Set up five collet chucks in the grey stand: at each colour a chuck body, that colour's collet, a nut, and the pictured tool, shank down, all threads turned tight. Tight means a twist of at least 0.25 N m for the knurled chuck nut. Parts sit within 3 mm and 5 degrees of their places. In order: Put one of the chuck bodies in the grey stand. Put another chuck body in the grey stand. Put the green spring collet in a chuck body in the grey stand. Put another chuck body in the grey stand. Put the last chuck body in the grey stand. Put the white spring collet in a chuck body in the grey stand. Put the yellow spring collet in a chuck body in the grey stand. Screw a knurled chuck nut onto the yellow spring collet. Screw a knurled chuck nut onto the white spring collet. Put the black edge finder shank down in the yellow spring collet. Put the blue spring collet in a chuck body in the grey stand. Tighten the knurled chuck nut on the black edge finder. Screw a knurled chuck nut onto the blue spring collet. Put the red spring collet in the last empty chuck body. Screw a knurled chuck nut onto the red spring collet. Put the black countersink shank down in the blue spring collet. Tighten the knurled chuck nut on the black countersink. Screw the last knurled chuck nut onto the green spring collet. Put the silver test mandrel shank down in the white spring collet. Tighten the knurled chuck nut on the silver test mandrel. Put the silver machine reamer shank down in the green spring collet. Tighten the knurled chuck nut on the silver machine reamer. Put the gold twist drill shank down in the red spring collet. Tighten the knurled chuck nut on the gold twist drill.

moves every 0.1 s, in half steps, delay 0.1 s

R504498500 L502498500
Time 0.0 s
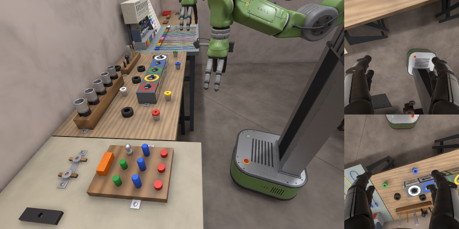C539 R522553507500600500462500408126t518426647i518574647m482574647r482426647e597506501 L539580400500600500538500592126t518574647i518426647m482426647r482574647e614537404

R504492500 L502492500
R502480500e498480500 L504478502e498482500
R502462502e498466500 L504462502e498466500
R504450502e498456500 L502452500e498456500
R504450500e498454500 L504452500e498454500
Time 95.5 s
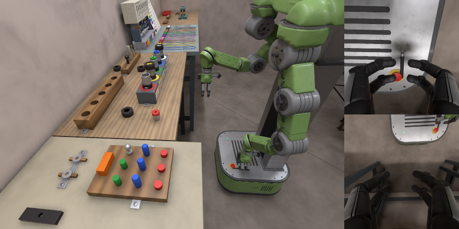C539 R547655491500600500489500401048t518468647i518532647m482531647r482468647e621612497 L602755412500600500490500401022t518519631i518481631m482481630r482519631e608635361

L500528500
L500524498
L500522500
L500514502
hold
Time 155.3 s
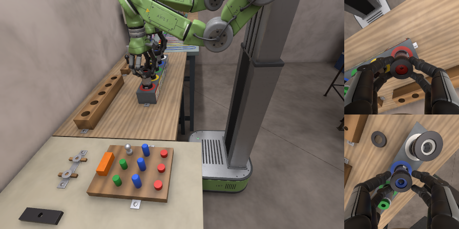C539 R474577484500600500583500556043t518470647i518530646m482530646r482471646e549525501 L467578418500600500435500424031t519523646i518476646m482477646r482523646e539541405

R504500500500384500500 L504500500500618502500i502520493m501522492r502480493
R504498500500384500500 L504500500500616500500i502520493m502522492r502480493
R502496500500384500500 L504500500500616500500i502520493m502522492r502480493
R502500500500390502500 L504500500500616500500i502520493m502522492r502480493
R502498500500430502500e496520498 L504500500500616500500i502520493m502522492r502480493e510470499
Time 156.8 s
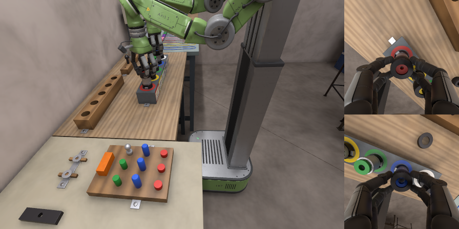C539 R475577484500600500471500596036t518474647i518526647m482527646r482474646e549527501 L467578418500600500433500574034t519525646i518475646m482476646r482525646e540539405

R502498500500546500500t500499500i500501500m500496501 L502490500500454500500t500502500i500498500m500498500r500501500
R502500502500588500500t500505498i500494498m500496499r500504499 L502492500500410502500t500502500i500497500m500497500r500502500
R502500502500612500500t500511497i500486496m500488496r500511496 L502498500500388500500i500498500
R502500500500616500500t500516496i500481494m500482494r500518494 L502500500500386500500i500499500m500499500
R502500500500616500500t500517495i500479493m500481493r500521493 L502498500500384500500
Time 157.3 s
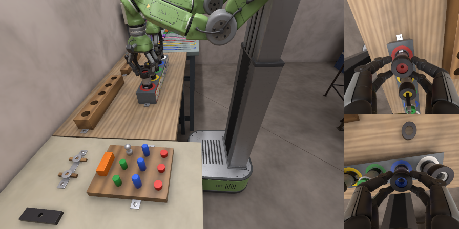C539 R475577484500600500532500595034t519475646i518524646m482524646r482476646e548530501 L467577418500600500402500521040t519528646i518472646m482472646r482528646e540536405

R502498500500616500500t500518494i500477492m500479492r500522492 L502498502500384500500m500499500r500501500
R502498502500616500500 L502498502500384500500
R502498502500616500500 L502500500500386502500t499501500i500499500m500498500r500501500
R502498502500616500500 L502498500500384502500r500501500
R504498502500616500500e496510500 L502498500500384500500t499501500e504488500
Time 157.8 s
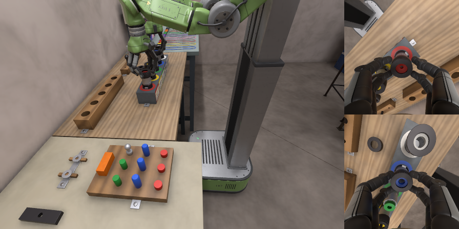C539 R474577484500600500598500520032t519477646i518524646m482523646r482477646e547536501 L467577418500600500433500426041t519529646i518471646m482471646r482529646e542530405

R504498502500616500500 L504498502500384500500t500501500
R502498500500616500500 L504500502500386500500e500496500
R502500500500616500500e496500498 L504500500500386500500e498502502
R504498500498616498500 L502498500500384500500
R504498502498614500500e498500500 L500496500500384500500e498498500
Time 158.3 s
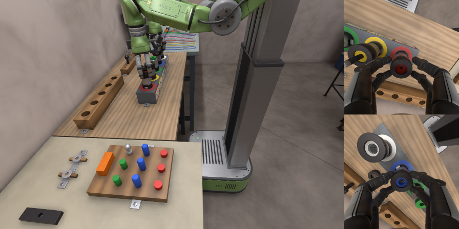C539 R474577484500600500566500425032t519477646i518524646m482523646r482477646e546539500 L467577418500600500530500404043t518530646i518471646m482470646r482529646e542528405

R502500502500614500500 L502500502500384500500
R504498500500616500500e496506498 L502498500500384502500e500504500
R504498500500616500500e500500500 L504498500500384502500e500506500
R504498500498616500500e500496500 L504500500500384500500e500504500
R504498500498616500500e502486500 L502498502502384500500e498500502
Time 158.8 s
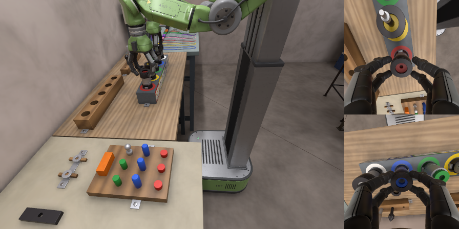C539 R474578484500600500470500405032t519477646i518524646m482523646r482478646e546540500 L467577418500600500597500478043t519530646i518471646m482470646r482529646e542528405

R504498500500616500500 L502498500500384500500e498500500
R504498500500616500500 L502498500500384500500e500498500
R502498500500616500500e500496500 L504500500500384500500e500502500
R502498500498616500500e506480502 L502498500500384502500e500504500
R504498500500616500500 L502498500500384502500
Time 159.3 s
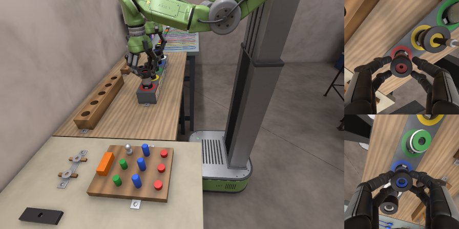C539 R474578484500600500402500478032t519477646i518524646m482523646r482478646e546540500 L467577418500600500568500573043t519530646i518471646m482470646r482529646e542527405

R504498500500608500500i501477492m501480493r501521492 L504500500500392500500e500496500
R502498500500570500500 L502498500500430500500
R502498500
Rt499514495i501480493m501483494r501517494
R502498500500500502500t499512496i501484495m501487496r501513496
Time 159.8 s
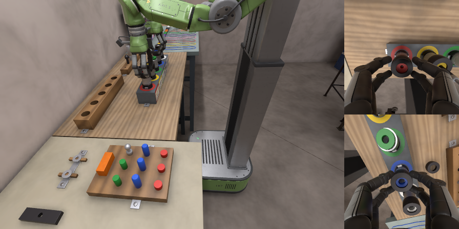C539 R475578484500600500408500540032t519477646i518524646m482523646r482478646e546540500 L467577418500600500513500599043t519530646i518471646m482470646r482529646e542527405

Ri501484495m501487496r501513496
Ri501483495m501487496r501514496
Rt499509497i501487496m501490497r501510497 Lt500498500i500502500m500502500r500498500
R502498500500498500500t500503499i500495499m500496499r500504499 L502500500500498500500t500496500i500504500m500504500r500496500
R502498500500496500500t500499500i500501500m500501500r500499500 L502500500500496500500t500496500m500504500r500496500
Rt500499500i500501500m500501500r500499500 L502498500500496500500t500496500i500504500m500504500r500496500
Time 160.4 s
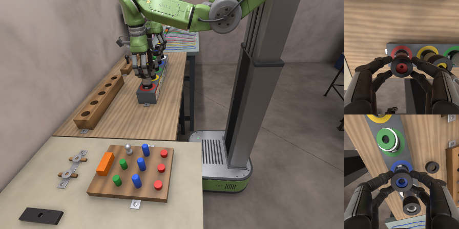C539 R475578484500600500408500539034t519476646i518525646m482524646r482477646e546540500 L467577418500600500512500599038t519527646i518473646m482473646r482527646e542527405

R502492500t500499500i500501500m500502500r500499500 L502498500500506500500t500496500i500504500m500504500r500496500
R502474500t500498500i500502500m500502500r500498500 L502500500500546500500t500499500i500501500m500501500r500499500
R500456500500496500500t500495500i500505500m500505500r500494500 L502500500500588500500t500494498i500509497m500509497r500490497
R492450504500478500500t499495500r500494500 L504500500500610500500t500488496i500518494m500518494r500481494e498526500
R480456509500458500500i500503500 L502498500500616500500t500485495i500523492m500523492r500477492
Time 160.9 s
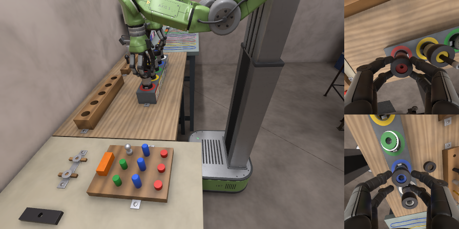C539 R474571484500600499407500536042t519471647i518529647m482529646r482472646e545537500 L467577418500600500550500586033t519524646i518475646m482475646r482524646e542528405

R467470514500432500500r500498500 L502498500500616500500
R459488516500414500500 L502498500500616500500m500521493
R453504521502402500500 L504498500500616500500i500521493e494524500
R449514521500398502500t500503500i500497500m500498500r500503500 L504498500500616500500m500520493
R449516521500396502500i500496499m500497499r500504499 L502498500500616500500
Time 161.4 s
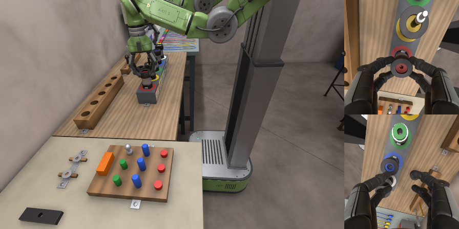C539 R464568488501600500406501467046t518469647i518531647m482531646r482469646e537529499 L467577418500600500600500500031t519523646i518476646m482477646r482523646e541534405

R449516521500396502500t500508499i500488498m500489498r500511498 L502498500500616500500e498500500
R449518521500396502500t500501500i500499500m500500501r500501500 L504498500500616500500
R449518519500394502500t500506499i500492499m500492499r500508499e476494501 L502498500500616500500e498496500
R451520521500396502500t500498500i500504501m500503501r500497501 L502498500500616500500
R449516521500396502500r500497501e474496501 L504498500498616500500e500496500
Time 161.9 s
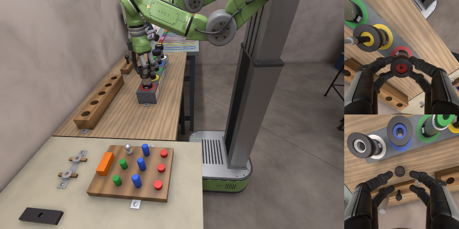C539 R450573494500600500472500404032t518475646i518523646m482524646r482477646e526526500 L467577418500600500550500414031t519523646i518476646m482477646r482523646e540536405

R449518521500396502500 L504498500498616500500
R449518521500396502500e472496504 L504498500500616500500e498496500
R449518521500396502500 L502498500500616500500
R449516521500396502500 L504498500500616500500
R449516521500396502500 L504498500500616500500
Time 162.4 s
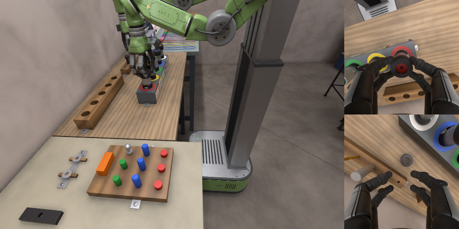C539 R436578499500600499561499420039t518473646i518527646m482527646r482473647e514523501 L467577418500600500451500413031t519523646i518477646m482477646r482523646e540536405

R451518519500398502500 L502498500500616500500
R457514516502410502500 L502498500500616500500
R467510514500428502500 L504498500500616500500
R482506509500458502500 L504498500500616500500
R494502502500484502500 L502498500500616500500
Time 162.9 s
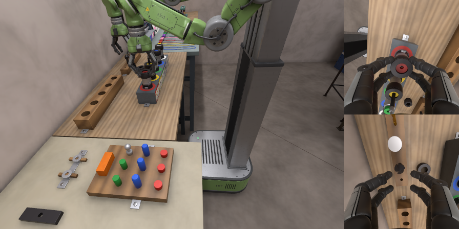C539 R424582503501600499599499486039t518473646i518527646m482527646r482473647e502517503 L467577418500600500400500499031t519523646i518477646m482477646r482523646e539541405

R502498500 L502498500500616500500
L502498500500608502500
R504498500 L502498500500568502500
L502498500500526500500
Lt499489496i501518494m501517494r501482494
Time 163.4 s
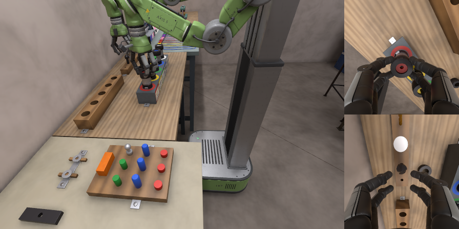C539 R424582504500600500599500489039t518473646i518527646m482527646r482473647e501517503 L467578418500600500431500573031t519523646i518477646m482477646r482523646e538543405

L502498500500500500500t499491497i501514495m501513496r501486495
Li501515495m501515496r501485495
R502502500 Lt499492497i501513496m501512496r501487496
R504518500 L502498500500502500500t500497499i500504499m500504499r500495499
R504536500 L502498500500504500500t501500500i500499500m500499500r500501500
R502550500 L502496500t500501500i500499500m500499500
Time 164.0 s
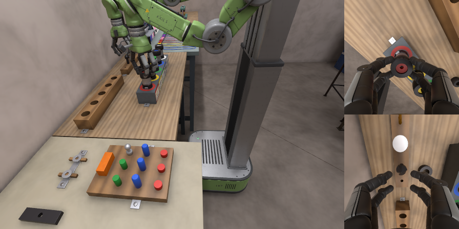C539 R424585504500600500599500489039t518473646i518527646m482527646r482473647e501517503 L467577418500600500432500574033t519524646i518476646m482476646r482524646e538543405

R502556500t500502500i500497500m500498500r500503500 L502496500500494500500t500502500i500499500m500498500r500501500
R504546500t500504500i500495500m500496500r500505500 L504496500500454500500t500502500i500498500m500498500r500502500
R502530500m500496500r500505500 L504496500500412500500t500503500i500497500m500497500r500503500
R502512500t500504500i500495500m500496500r500505500 L504498500500390500500i500497500
R504504500t500504500i500495500m500496500r500505500 L502500500500384500500r500502500
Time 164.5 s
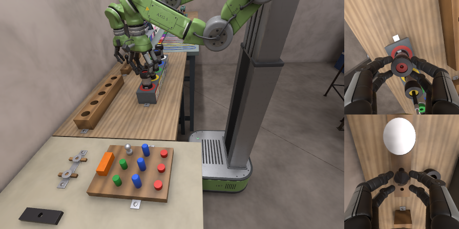C539 R424596503500600500599500489031t518476646i518523646m482524646r482477647e500521503 L467577418500600500409500541039t519528646i518472646m482472646r482528646e539541405

Ri500495500m500496500r500505500 L502500500500384502500m500499500
Rt500504500i500495500m500496500r500505500 L502498500500384502500t499501500i500499500m500499500r500501500
Rt500504500i500495500m500496500r500505500 L502498500500386500500r500501500
Ri500495500m500496500r500505500 L502500500500386500500
Rt500504500i500495500m500496500r500505500 L502500500500384500500m500499500
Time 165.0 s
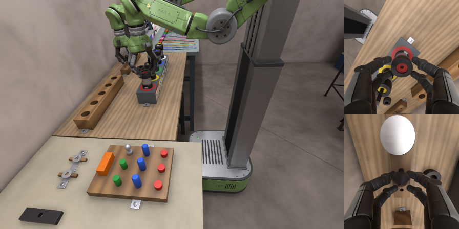C539 R424596503500600500599500489018t518482646i518516647m482518646r482484647e500522503 L467577418500600500419500442043t518529646i518471646m482471646r482529646e541535405

Ri500495500m500496500r500505500 L502498500500384500500
Rt500504500i500495500m500496500r500504500 L502498500500384500500
Rt500499500i500500499m500496500 L502498500500386500500
Ri500500499m500496500 L502498500500386502500
R502494500t500503499i500494498m500497499r500504498 L502500500500384502500
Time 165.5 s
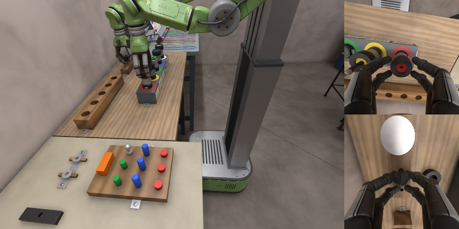C539 R424596503500600500599500489014t518484647i518514647m482513646r482490647e500522503 L467577418500600500509500400043t518530646i518471646m482470646r482530646e542529405

R502474500t500510496i500485494m500489495r500512494 L504500500500384500500e500492500
R502452500t500516494i500477490m500482491r500520490 L504498500500384500500e496506500
R502438498t500516493i500475488m500482491r500519490 L502498500500384502500
R506436498500498500500m500484492 L502500500500384502500e498502500
R523446489500492500500t500514494r500515492e500490500 L502500500502384500500e496502500
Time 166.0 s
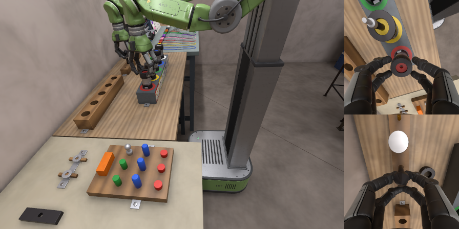C539 R424587503500600500599500489010t518487646i518512646m482507644r482497643e501519503 L467577418500600499591500458043t518530646i518471646m482470646r482530646e543526405

R543458480500488500500 L502498500502384500500
R566462470500482500500 L502498500500384500500e498502500
R584454465502476500500 L504498500500386500500
R594448459502474500500 L504498500500386502500e498506500
R596448457500474500500e546498492 L504498500500384500500e498502500
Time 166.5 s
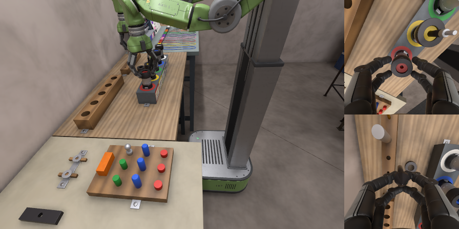C539 R439575497499600500600501504009t518486646i518512647m482507644r482497643e514520501 L467577418500600500582500557043t518530646i518471646m482470646r482530646e542526405

R594448457500474498500e534506494 L502498500500384500500e498502500
R592450459500472498500e532508494 L500500500500392500500e498498500
R590452461500474500500 L500500500500430500500
R584458463500476500500 L502498500500472500500
R576472466500478498500
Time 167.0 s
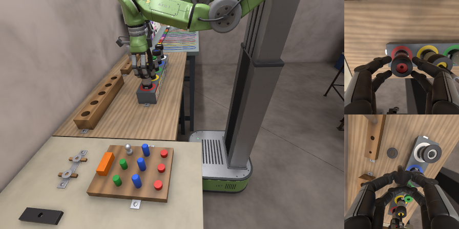C539 R462563486499600500596501527009t518486646i518512647m482507644r482497643e534522499 L467577418500600500513500599043t518530646i518471646m482470646r482530646e542526405

R566486470500482498500e544504502 Le500498500
R555496477500486498500e534516504 Le500496500
R541502482500488498500
R523502489500492498500
hold
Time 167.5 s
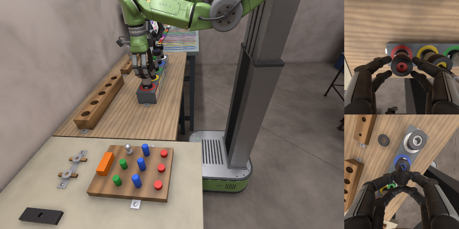C539 R476560480499600500592501540009t518486646i518512647m482507644r482497643e546523500 L468577418500600500513500599043t518530646i518471646m482470646r482530646e542525405

hold
hold
hold
R506500500504500494500 Le500508500
R508500500507500490500
